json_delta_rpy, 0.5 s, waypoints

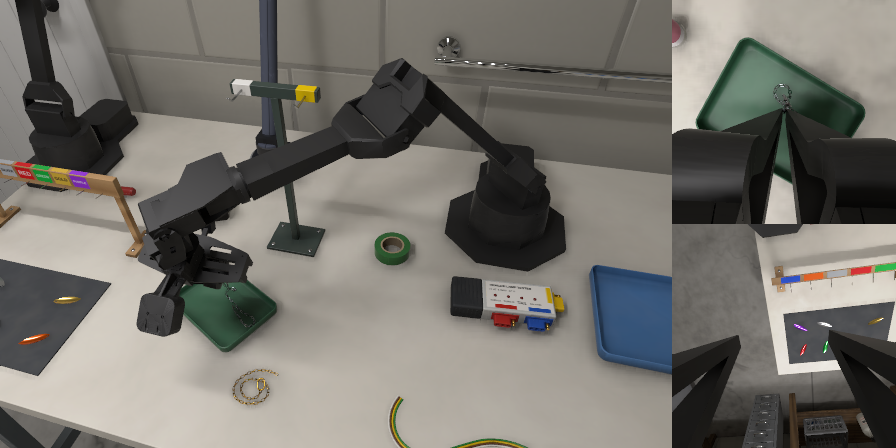R 300 -471 322, -1 -1 -100, 6 100 -2, 66. L 353 52 65, -34 -2 -94, -1 100 -2, 3. Camera 757 384 626, -69 -24 -68, -28 96 -5

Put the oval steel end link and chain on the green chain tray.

{"right": {"rotation": {"roll": 0.0, "pitch": -0.1, "yaw": -0.1}}, "left": {"position": {"x": -8.6, "y": -35.5, "z": -38.7}, "rotation": {"roll": 1.2, "pitch": 0.8, "yaw": 0.1}, "grip": 0.01}}
